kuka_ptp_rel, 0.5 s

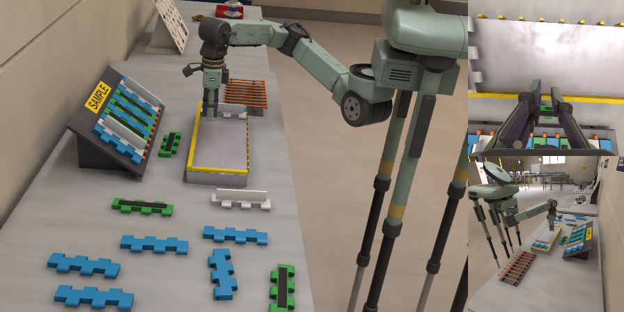R joints 52 105 -74 107 -71 100 49, 675 37 119, 0 0 -100, -18 98 0, 16. Torso joints 618. Base. Camera 440 1508 769, 9 -88 -47, -99 -14 7

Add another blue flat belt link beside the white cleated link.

PTP_REL {A1 -0.03, A2 0.03, A3 0.00, A4 0.02, A5 0.01, A6 0.00, A7 0.05}
SET_base({forward 8.6, left 94.6, turn_left 2.10})
